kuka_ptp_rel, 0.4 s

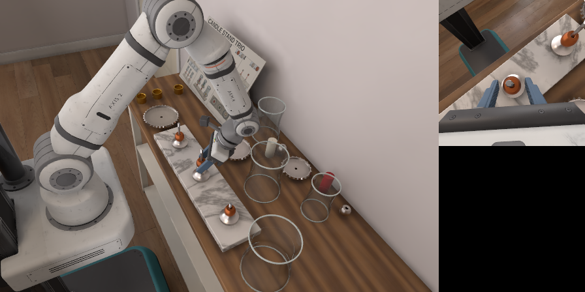R joints 3 37 117 18 56 15, 426 41 92, -44 28 -85, 53 85 0, 50. Torso joints 480. Base. Camera 117 -595 865, 36 62 -70, 89 -45 6

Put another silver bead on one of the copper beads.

PTP_REL {A1 0.01, A2 -0.94, A3 0.01, A4 -0.19, A5 0.87, A6 0.34}
GRIP(53.8)
